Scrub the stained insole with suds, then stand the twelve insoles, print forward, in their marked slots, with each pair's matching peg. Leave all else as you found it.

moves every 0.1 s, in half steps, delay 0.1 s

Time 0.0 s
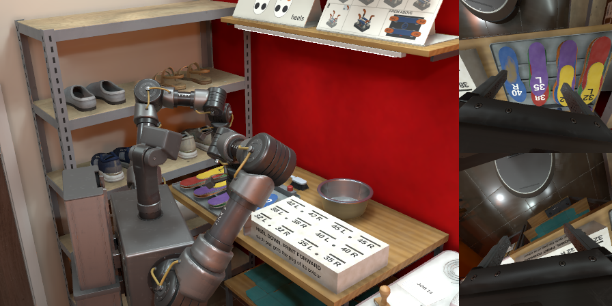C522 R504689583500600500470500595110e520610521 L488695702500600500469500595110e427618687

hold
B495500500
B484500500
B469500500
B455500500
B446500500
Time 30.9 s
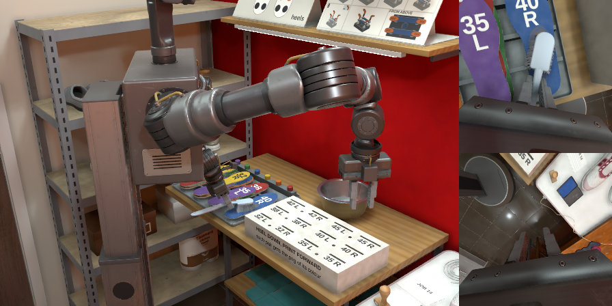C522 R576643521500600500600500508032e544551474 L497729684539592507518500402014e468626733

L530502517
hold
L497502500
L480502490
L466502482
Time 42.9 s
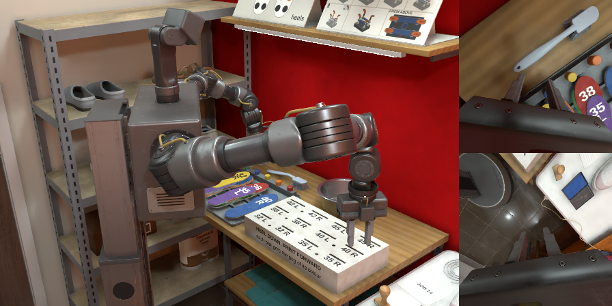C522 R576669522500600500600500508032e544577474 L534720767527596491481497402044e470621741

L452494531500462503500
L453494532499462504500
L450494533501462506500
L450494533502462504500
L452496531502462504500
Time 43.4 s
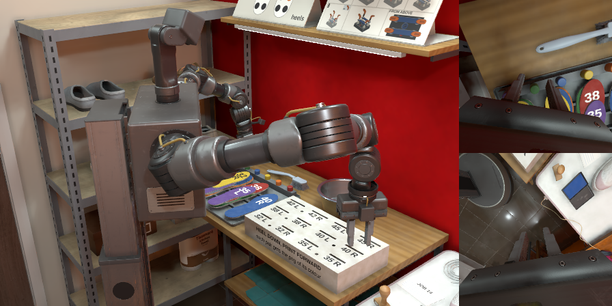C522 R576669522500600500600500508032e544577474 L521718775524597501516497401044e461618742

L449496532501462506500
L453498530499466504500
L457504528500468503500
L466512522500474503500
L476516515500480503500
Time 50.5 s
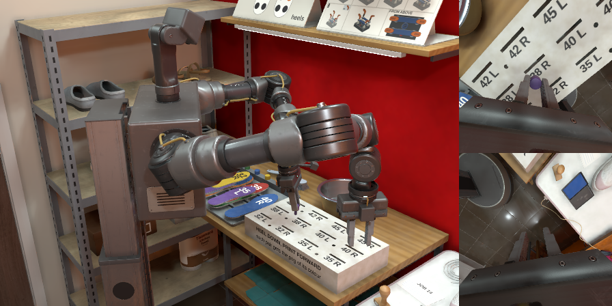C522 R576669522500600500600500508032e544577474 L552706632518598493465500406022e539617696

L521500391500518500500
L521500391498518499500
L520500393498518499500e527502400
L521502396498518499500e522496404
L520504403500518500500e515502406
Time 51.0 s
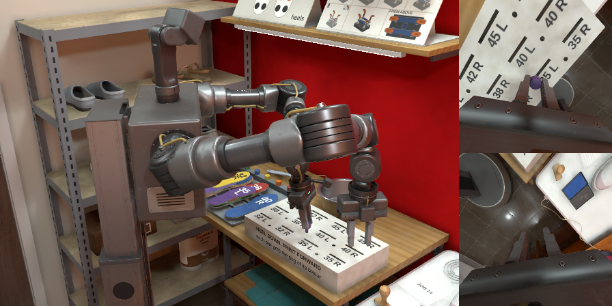C522 R576669521500600500600500508032e544577474 L558706604516598491450500413022e550618669

L517508413500516500500
L513514432498512499500
L509518452498508499500
L504518475
L502514491
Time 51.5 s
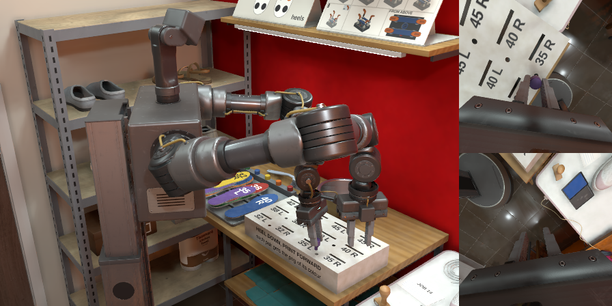C522 R576669521500600500600500508032e544577474 L562709586515598489441500419022e552620650

L501508498
hold
hold
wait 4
L497500500
hold
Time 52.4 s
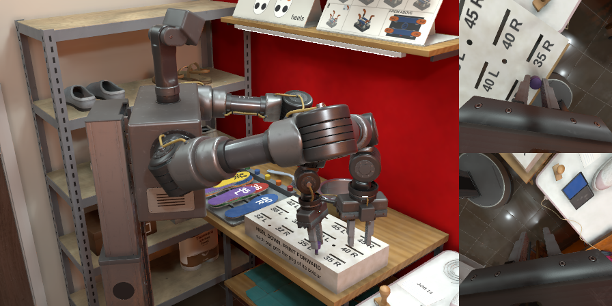C522 R576669522500600500600500508032e544577474 L562711584515598489441500420022e552622649

L499500502
hold
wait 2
L500504500
L502508501
L502510501
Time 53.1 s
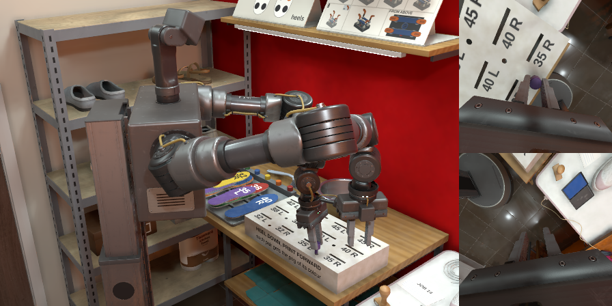C522 R576669521500600500600500508032e544577474 L562712585515598489441500420022e552622649

L502512501
L499512502
L499510502
L499510502
L499512502
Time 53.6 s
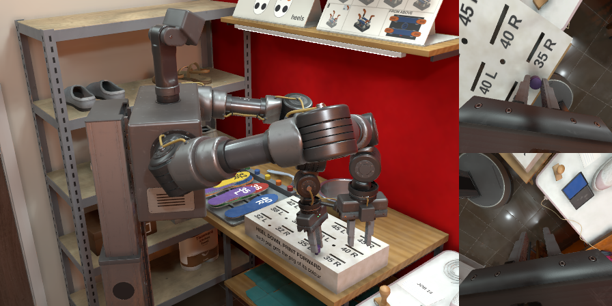C522 R576669521500600500600500508032e544577474 L562714585515598489441500420022e552624649

L500512500
L500512500
hold
hold
hold
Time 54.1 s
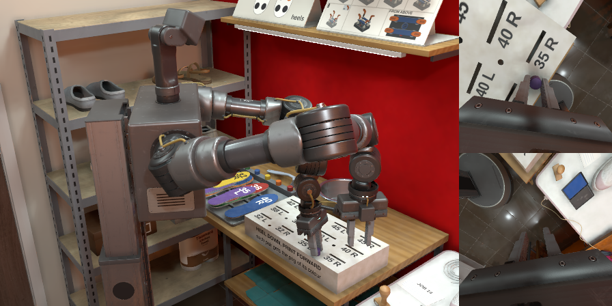C522 R576669521500600500600500508032e544577474 L562717585515598489441500420022e551626649

L500500500500502500514
hold
L499500502500500500500
hold
hold
hold
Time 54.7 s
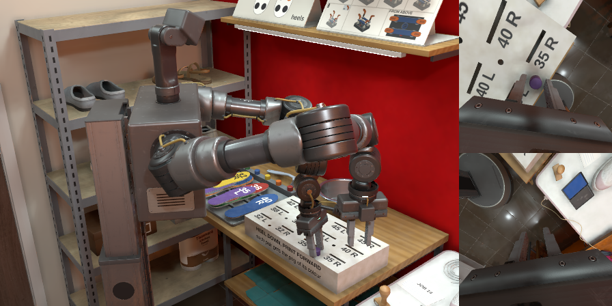C522 R576669522500600500600500508032e544577474 L562717585515598489440500420036e551626649

L500494500
L500486500
L498476506500498500500
L497470518500496500500
L492468537500494500508
L487472558500492500500
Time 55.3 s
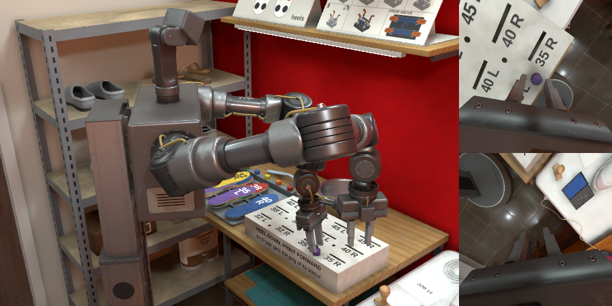C522 R576669521500600500600500508032e544577474 L562713586515598489441500419036e552623651

L484482578500488500500
L483490597500484500500
L479498604502482501500
L478502606502482501500e478490593
L477502608500480500500
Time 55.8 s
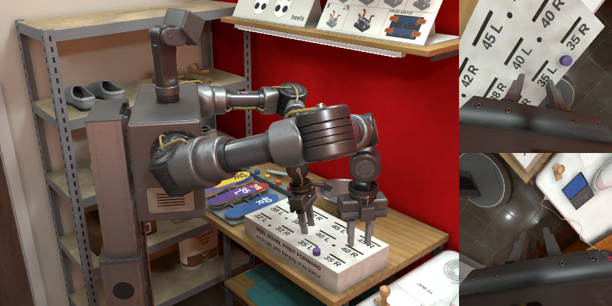C522 R576669521500600500600500508032e544577474 L558709605517598490450500413044e549620670

L477502608499480502500
L478502606500482503500
L478502606502482501500
L478502606502482501500
L477502608500482500500
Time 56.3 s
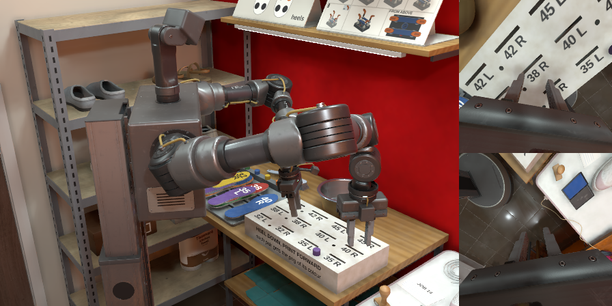C522 R576669522500600500600500508032e544577474 L551709636517598494467500406044e538619697

L477500608500482500500e425490594
L477500608500482500500
L478500606502482501500
L478502606502482501500
L478502606500482500500
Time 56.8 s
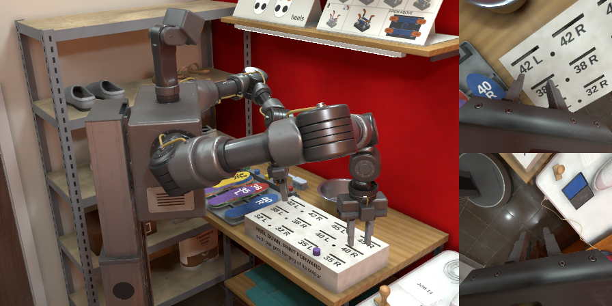C522 R576669522500600500600500508032e544577474 L545709665518598497484500401044e517618721

L477502608500482500500
L479504609500482500500
L478506606500482500500e408494539
L477508608500480500500e413488533
L479508604502482501500e418494529
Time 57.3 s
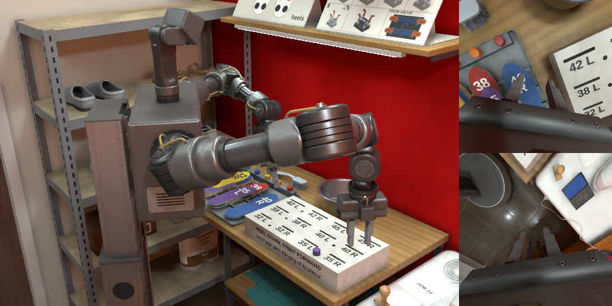C522 R576669522500600500600500508032e544577474 L539710693518598499500499400044e491617736

L478508606502482501500e424500521
L478508606500482500500
L480510607501482498500
L478510606501482498500
L478510606500482500500
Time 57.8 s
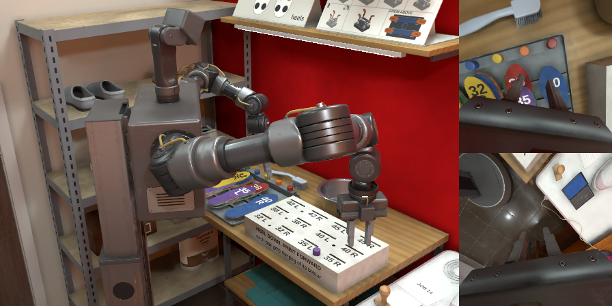C522 R576669522500600500600500508032e544577474 L534713722518598503517500401044e472616741

L477508608500482500500
L477510600502482501500
L479516594502482501500
L485520581500486500500
L488524563501490498500
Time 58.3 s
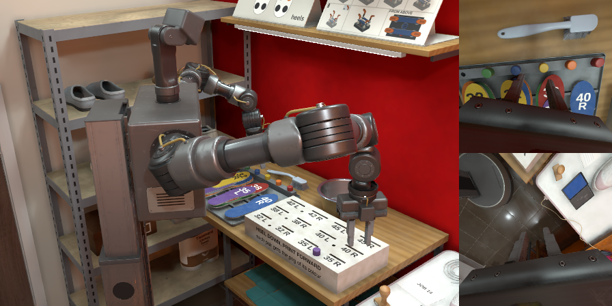C522 R576669522500600500600500508032e544577474 L528716749516599505533500406044e464617742

L492522541503492500500
L494520521
L498514506
hold
hold
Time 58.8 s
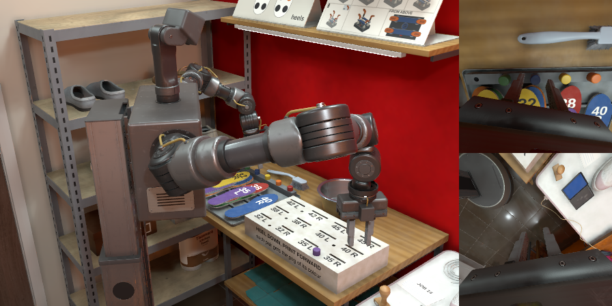C522 R576669522500600500600500508032e544577474 L526721759516598507539500408044e465618742

hold
hold
hold
L503500500
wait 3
L498504499
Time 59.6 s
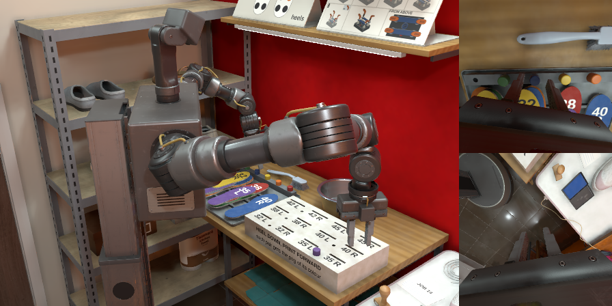C522 R576669522500600500600500508032e544577474 L526722759516598507538500408044e465618742

L497508498
L497516498
L497522498
L496524499
L497522500
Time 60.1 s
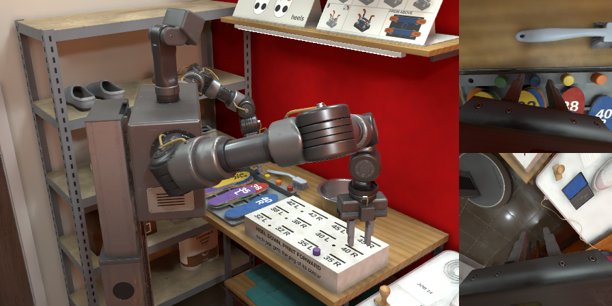C522 R576669522500600500600500508032e544577474 L525726758516598507538500408044e466619742

L498516499
L498510499
hold
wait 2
L500500500500500500472
hold
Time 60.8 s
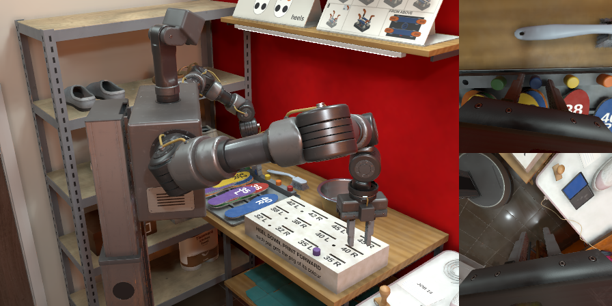C522 R576669522500600500600500508032e544577474 L525729758516598507538500408044e468620742

hold
hold
hold
hold
L500494500500500500492
L500486500
